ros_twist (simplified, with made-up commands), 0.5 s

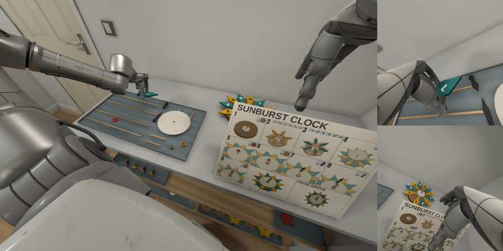R 449 1 1242, 0 0 -100, 100 0 0, 104, tips 9 -10 133, 25 112 135, 7 113 135, -11 113 131. L 496 596 948, 1 -3 -100, -84 -54 1, 17, tips 16 -27 122, 17 -74 123, 7 -48 70, -11 -46 61. Base. Head 35 48. Camera 119 48 1398, 54 38 -75, 57 -82 0

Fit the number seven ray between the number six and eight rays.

right_twist: {linear: {x: 0.000, y: 0.000, z: 0.000}, angular: {x: 0.00, y: 0.00, z: 0.00}}
right_gripper: {position: 0.104}
right_thumb: {thumb_x: 0.000, thumb_y: 0.000, thumb_z: 0.000}
right_index: {index_x: 0.000, index_y: 0.000, index_z: 0.000}
right_middle: {middle_x: 0.000, middle_y: 0.000, middle_z: 0.000}
right_ring: {ring_x: 0.000, ring_y: 0.000, ring_z: 0.000}
left_twist: {linear: {x: 0.099, y: -0.188, z: 0.005}, angular: {x: -0.03, y: -0.02, z: -1.14}}
left_gripper: {position: 0.002}
left_thumb: {thumb_x: 0.000, thumb_y: 0.000, thumb_z: 0.000}
left_index: {index_x: 0.000, index_y: 0.000, index_z: 0.000}
left_middle: {middle_x: 0.000, middle_y: 0.000, middle_z: 0.000}
left_ring: {ring_x: 0.000, ring_y: 0.000, ring_z: 0.000}
cmd_vel: {linear: {x: 0.000, y: 0.000}, angular: {z: 0.000}}
head: {pan: 0.00, tilt: 0.00}
